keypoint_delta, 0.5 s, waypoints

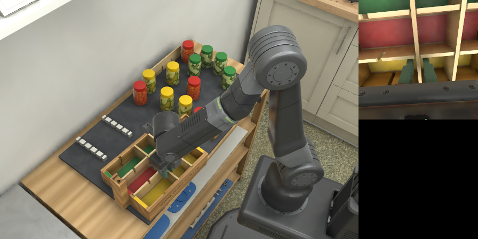R -11 983 608, 0 100 0, 65 -1 76, 18. Base. Camera 1056, 2 77 64, 100 -3 0

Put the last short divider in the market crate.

R500408551475498488514501507 B500500500
